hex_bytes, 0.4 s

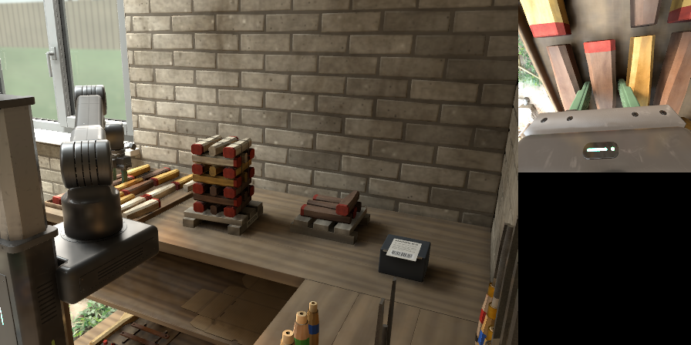R -591 599 1812, 0 100 0, 89 0 -46, 47. Base. Camera 625, 0 29 96, 100 -1 0

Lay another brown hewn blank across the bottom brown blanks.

7FE804804800800800C30800800800
